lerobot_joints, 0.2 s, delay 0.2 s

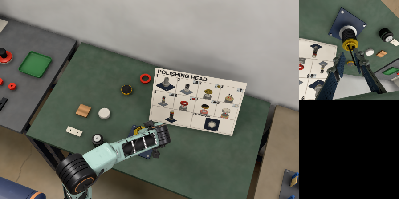R joints -2 6 -42 118 38 57 -97, 434 -150 208, 37 28 -88, -60 80 0, 26. Torso joints 304. Base. Camera -153 -289 1614, 47 10 -88, 20 -98 0
{"j1.pos": -2.0, "j2.pos": 6.1, "j3.pos": -41.7, "j4.pos": 117.9, "j5.pos": 38.3, "j6.pos": 56.8, "j7.pos": -97.2, "grip.pos": 19, "t1.pos": 304.3, "forward.pos": 0.0, "left.pos": 0.0, "turn_left.pos": 0.0}

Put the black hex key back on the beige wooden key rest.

{"j1.pos": -1.8, "j2.pos": 8.4, "j3.pos": -40.7, "j4.pos": 119.0, "j5.pos": 41.1, "j6.pos": 54.5, "j7.pos": -99.5, "grip.pos": 19, "t1.pos": 304.4, "forward.pos": 0.0, "left.pos": 0.0, "turn_left.pos": 0.0}
